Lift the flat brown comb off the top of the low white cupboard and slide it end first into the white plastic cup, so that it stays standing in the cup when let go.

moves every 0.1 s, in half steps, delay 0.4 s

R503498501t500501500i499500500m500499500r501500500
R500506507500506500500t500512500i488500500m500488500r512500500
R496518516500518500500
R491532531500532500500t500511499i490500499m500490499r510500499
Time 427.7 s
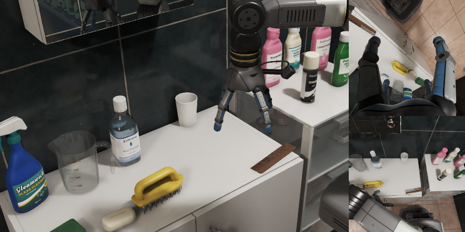C531 R532634466500600500418500443126t500427623i572500623m500572623r428500623e600586468

R490544546500544500500t500507499i490500499m500490499r510500499
R492554556500554500500t500506500i489500500m500489500r511500500
R497558565501560502500t500505500i488500500m500488500r512500500
R504560568501564502500t500505500i495500500m500495500r505500500
R508560568501566502500t500506500i495500500m500495500r505500500
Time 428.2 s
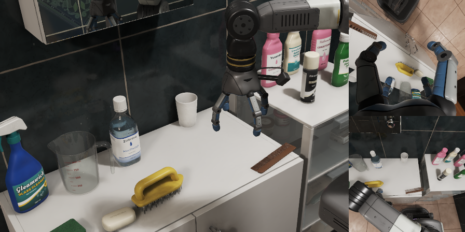C531 R530640471500600500409500459106t500440623i560500623m500560623r440500623e599587469

R513558567500566500500t500508500i496500500m500496500r504500500
R520558567502566499500t500499500i495500500m500495500r505500500
R526558566502566499500t500509499i481500497m500481497r519500497
R530558564501566502500t500502500i499500500m500499500r501500500
R532558560501566502500t500504500
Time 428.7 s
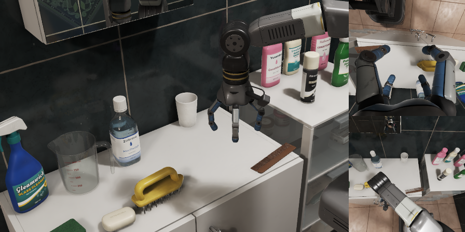C531 R530657488500600500401500516086t500449623i548500623m500548623r452500623e597588474

R537560557502566499500
R543562556502566499500
R546564552501564502500
R548568548501564502500
R550574544502564499500
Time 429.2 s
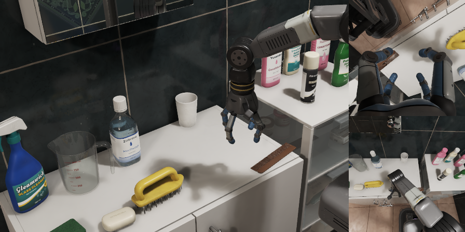C531 R537673506500600500430500571074t500455623i542500623m500542623r458500623e596590481

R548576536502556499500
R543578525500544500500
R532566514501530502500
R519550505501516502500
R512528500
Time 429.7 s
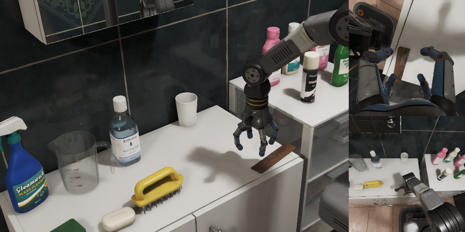C531 R549693520501600500484500599076t500455623i545500623m500545623r455500623e594593489

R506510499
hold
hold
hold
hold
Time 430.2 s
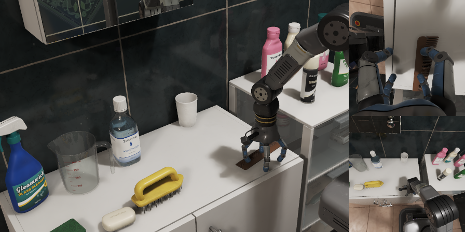C531 R555707522500600500503500600076t500455623i545500623m500545623r455500623e591598496

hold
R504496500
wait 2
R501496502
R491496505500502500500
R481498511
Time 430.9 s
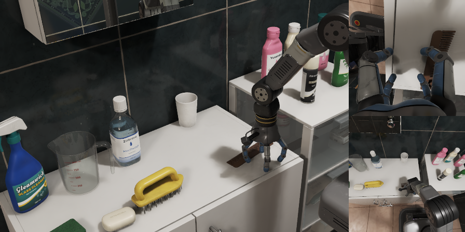C531 R555707522500600500502500600076t500455623i545500623m500545623r455500623e591598496

R467498518
R456496524500502500500
R454496524
R457498522500502500500
R467498515
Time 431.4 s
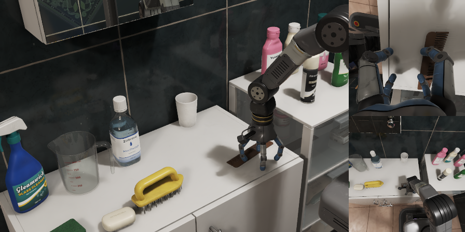C531 R552707524500600500503500600076t500455623i545500623m500545623r455500623e590599497

R478496511501502502500
R490496503
hold
hold
R503498501
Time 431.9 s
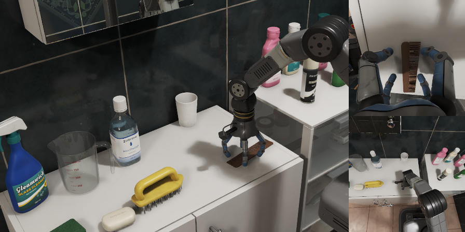C531 R540707530501600500505500600076t500455623i545500623m500545623r455500623e584606499

hold
R502502499
R502506499
R503510498
R502510499
R502508499
R503508501
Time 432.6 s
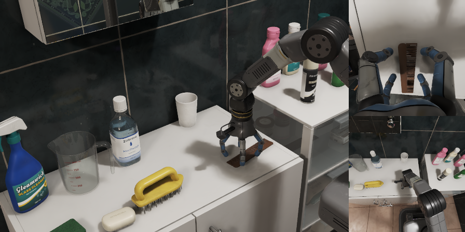C531 R539707530500600500506500600076t500455623i545500623m500545623r455500623e583607500

R504508500
R502498499
hold
hold
R504498500
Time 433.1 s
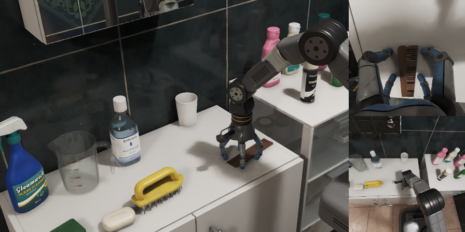C531 R539710530500600500505500600076t500455623i545500623m500545623r455500623e582608500

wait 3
R503502501i499500500
hold
hold
Rt500505500i495500500m500495500r505500500
hold
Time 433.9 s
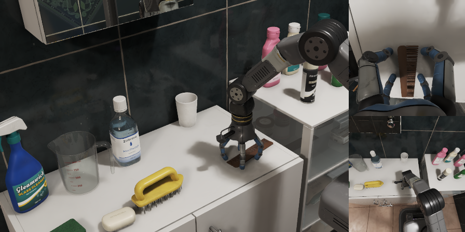C531 R539710530500600500505500600076t500455623i545500623m500545623r455500623e582608500

Rt500505500
R503502498t500505500i495500500m500495500r505500500
Rt500505500i495500500m500495500r505500500
Rt500505500m500495500r505500500
Rt500505500i495500500m500495500r505500500
Rt500505500i495500500m500495500r505500500
Rt500505500m500495500r505500500
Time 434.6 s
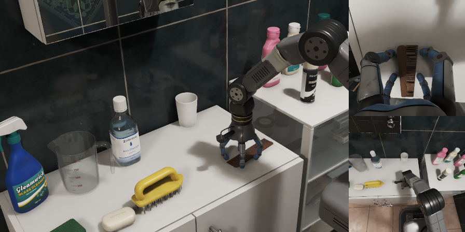C531 R539710530500600500506500600067t500461623i542500623m500541623r458500623e582608500

Rt500505500i501500500m500500501r501500500
Rt500502500i497500500m500497500r503500500
Rt500505498i491500498m500491498r508500498
Ri490500498m500490498
Rt500507498i491500498m500489498r508500498
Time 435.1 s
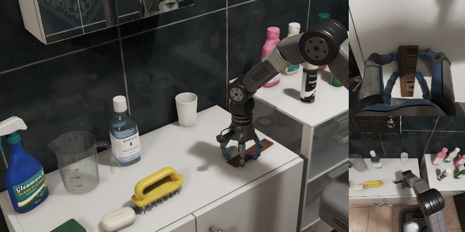C531 R539710530500600500506500600056t500468623i538500623m500537623r463500623e582608500

Ri491500499r507500499
Rt500507498i490500498m500490498r508500498
hold
R502496499
R499484503
R494466506501500502500
R488446512503504505500
R479428522508510509500
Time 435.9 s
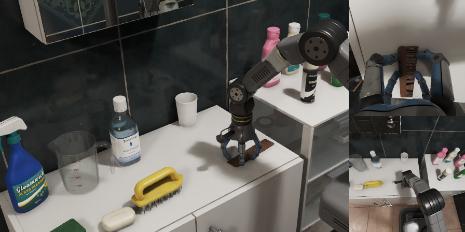C531 R539710530500600500506500600048t500472622i535500623m500534623r468500622e582608500

R465414535513518518500
R455410546517526527500
R448416557518534538500
R444422562520540544500
R443430565520540549500
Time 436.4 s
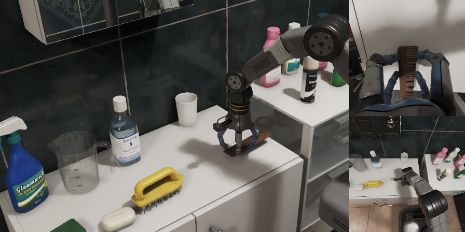C531 R536700533496600503509497600048t500472622i534500623m500533623r468500622e585604499

R446436566519540550500
R452438564516538553500
R458438561514536554500
R463440558513532555500
R469448549510526550500
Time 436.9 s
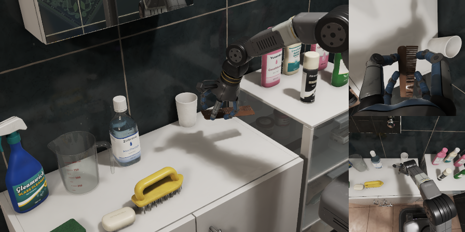C531 R520678549467591525542491590048t500472622i534500623m500533623r468500622e590599497

R481462535508518540500
R490472525506514529500
R492474521504512526500
R490472522504512530500
R492464529504514542500
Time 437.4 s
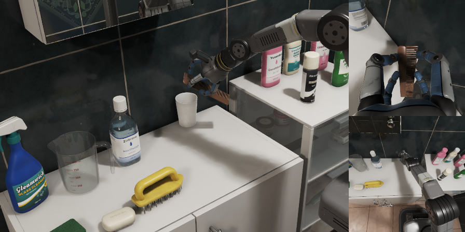C531 R508662565440564548569510572048t500471622i534500623m500533623r468500622e591599498

R493454535504516553500
R496454533505514558500
R502460529506512560500
R506470522505510558500
R512482516506506555500
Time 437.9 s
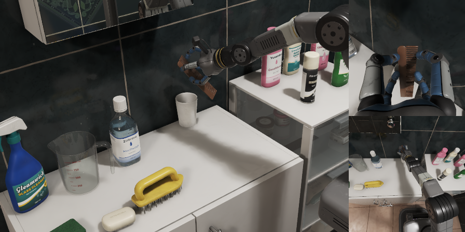C531 R504653573431541559572529563048t500471622i534500623m500533623r468500622e591600499

R517502508505502546500
R520522502504502537500
R517532497503502524500
R511534495502500511500
R507520496
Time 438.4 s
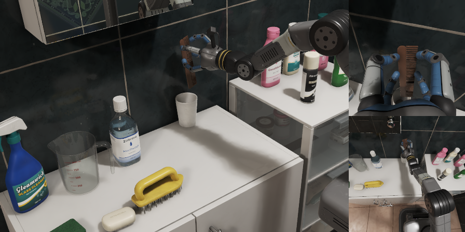C531 R504644580426500567553562558048t500471622i534500623m500533623r468500622e589605504

hold
hold
hold
R496508500503500501500
R491520501504500500500
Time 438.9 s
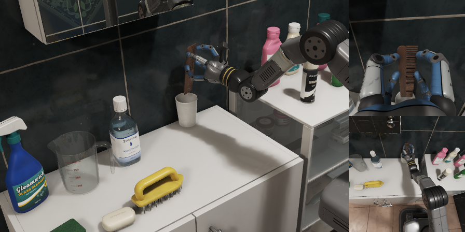C531 R507651580428485567540570559048t500471622i534500623m500533623r468500622e585612508

R494534501
R498546501
R501556502
R501564502
R501564502
R501558502
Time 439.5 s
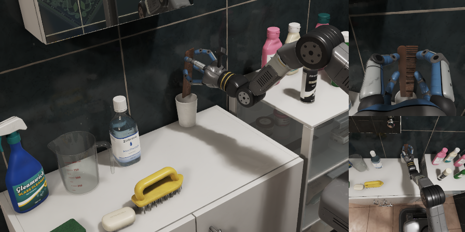C531 R505655580427484567541568560048t500471622i534500623m500533623r468500622e583616509

R503548501
R503536501
R503524501
R502514499
R502504499
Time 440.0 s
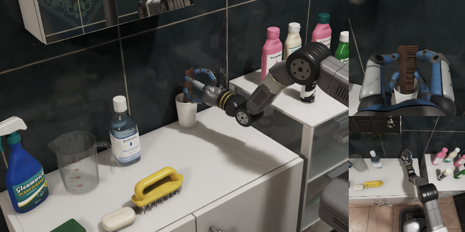C531 R505672580427484567541568561048t500471622i534500623m500533623r468500622e579628513

hold
hold
R504496500t500504499i493500499m500493498r506500499
R507496496t500495501i501500500m500501500r497500500
R509492492t500485501i510500501m500511501r488500501
